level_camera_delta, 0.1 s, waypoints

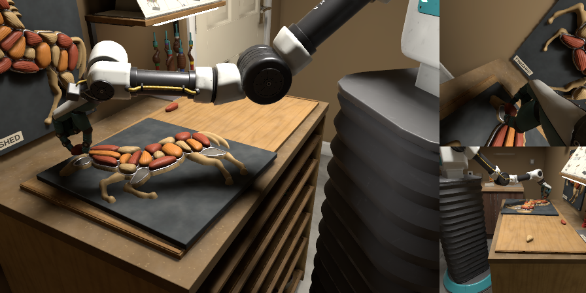R -330 394 737, 0 100 0, -97 0 25, 13, tips 16 27 124, 15 64 125, 7 45 63, -10 43 56, -22 41 51. Base. Camera 471, -1 47 88, 100 1 0

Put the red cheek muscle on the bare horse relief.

R500500500500498500487t501509497i501492498m500499500r500500500l500500500 B500500500
